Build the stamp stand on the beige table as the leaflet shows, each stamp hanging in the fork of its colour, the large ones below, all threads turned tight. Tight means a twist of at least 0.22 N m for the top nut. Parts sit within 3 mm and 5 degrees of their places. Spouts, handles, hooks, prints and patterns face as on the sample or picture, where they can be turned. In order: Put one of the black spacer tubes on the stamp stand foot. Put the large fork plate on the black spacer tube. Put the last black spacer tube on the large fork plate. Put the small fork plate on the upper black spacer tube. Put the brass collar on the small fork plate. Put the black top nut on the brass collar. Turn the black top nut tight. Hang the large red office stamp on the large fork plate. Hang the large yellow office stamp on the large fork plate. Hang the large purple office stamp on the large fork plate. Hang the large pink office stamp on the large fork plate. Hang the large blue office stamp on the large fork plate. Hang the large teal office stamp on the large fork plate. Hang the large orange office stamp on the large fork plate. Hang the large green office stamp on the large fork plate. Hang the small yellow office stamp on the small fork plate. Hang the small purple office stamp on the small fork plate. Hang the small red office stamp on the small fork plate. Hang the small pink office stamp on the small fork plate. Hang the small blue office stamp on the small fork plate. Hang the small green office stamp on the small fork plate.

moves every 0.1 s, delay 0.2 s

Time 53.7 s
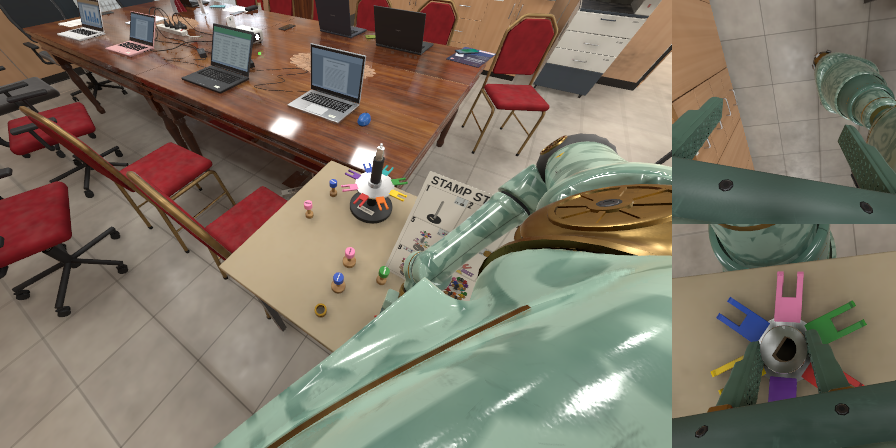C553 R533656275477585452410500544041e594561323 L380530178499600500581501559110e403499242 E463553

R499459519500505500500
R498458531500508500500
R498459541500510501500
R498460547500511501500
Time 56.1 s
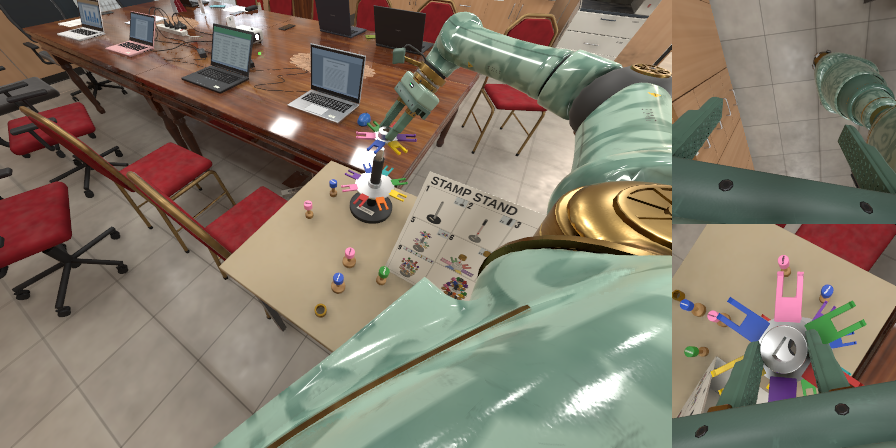C553 R530586386447584490483501598041e595540327 L379530178500600500581501559110e403500242 E463553

hold
R501500499
hold
R500502499
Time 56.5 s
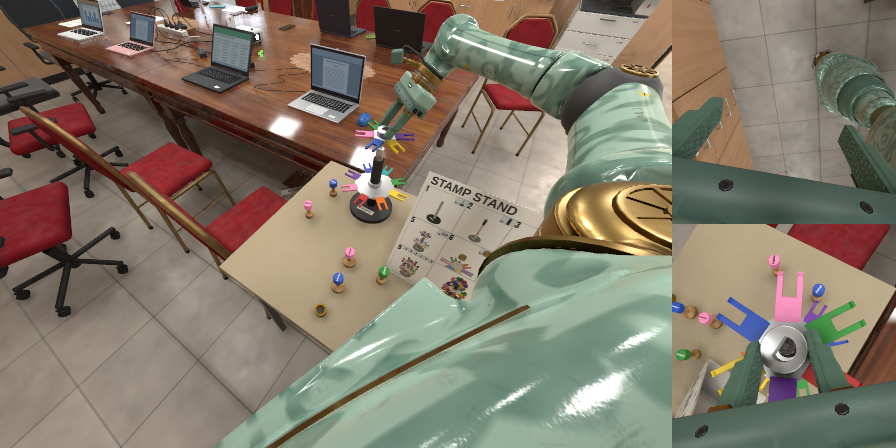C553 R530587388448585492484500599041e593540328 L379530178499600500581501559110e403500242 E463553

R499504499
R498508499500499500500
R498512499
R498514499
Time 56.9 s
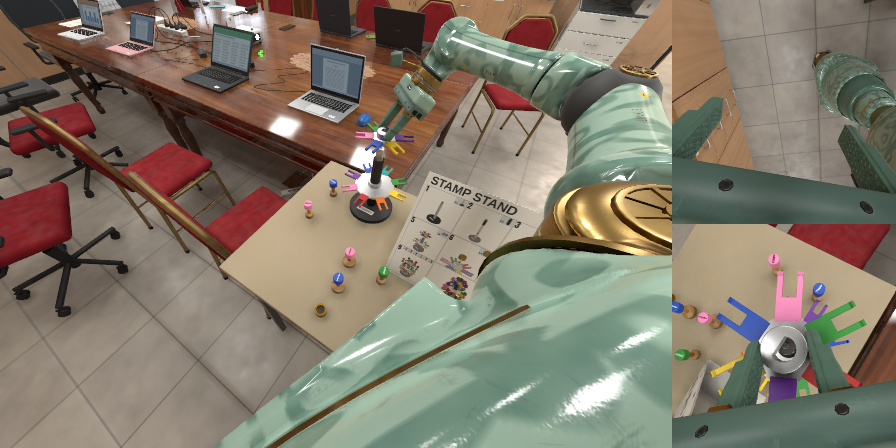C553 R530589388448585492484500599041e593540328 L379530178499600500581501559110e403500242 E463553

R498513498
R499511498
R500513498
R500507501
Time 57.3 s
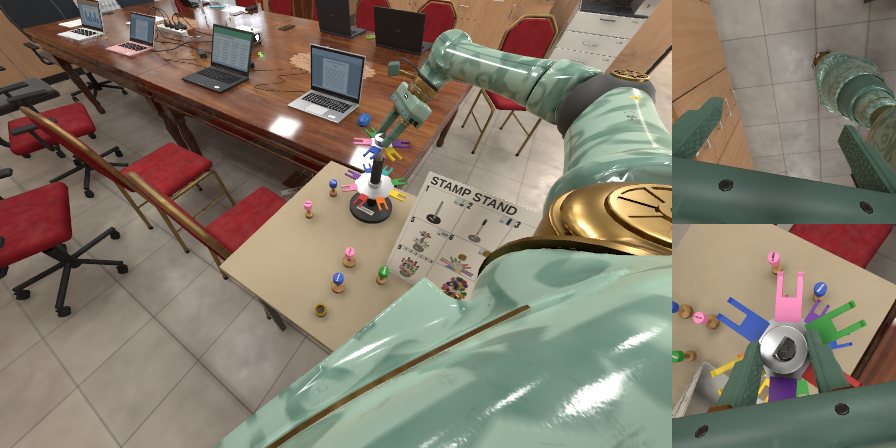C553 R529594388447584491483500599041e592542329 L379530178499600500581501559110e403500243 E463553

R500503500
hold
hold
hold
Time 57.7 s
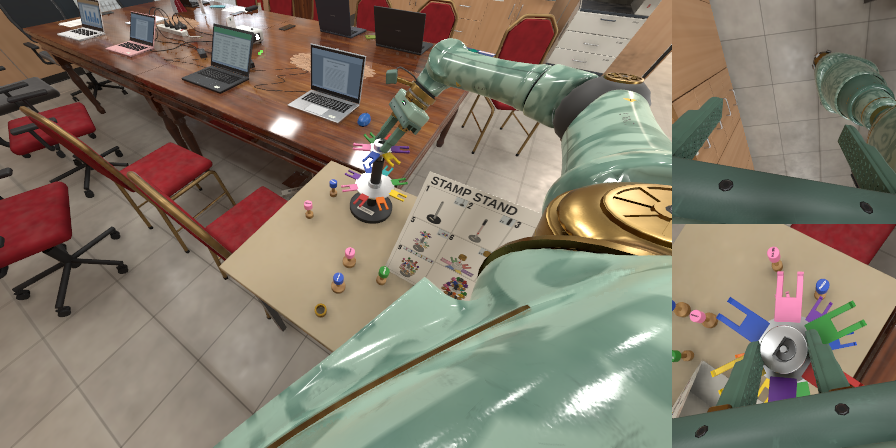C553 R529597388448585491483500599041e592543329 L379530178499600500581501559110e403500243 E463553

hold
R501504500
R501509500
R501514500
R501515500
